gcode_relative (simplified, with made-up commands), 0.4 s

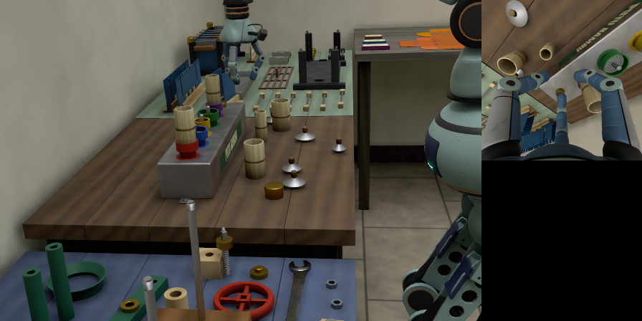R 534 -137 984, 1 0 -100, 94 35 1, 44, tips 0 -30 146, 26 15 147, -26 15 147. Base. Camera 252 1434 1352, 17 -92 -35, -98 -16 -6

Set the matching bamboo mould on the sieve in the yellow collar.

G91 G1 X-35.1 Y-12.0 Z-48.6 A0.0 B0.0 C0.0 S44.8
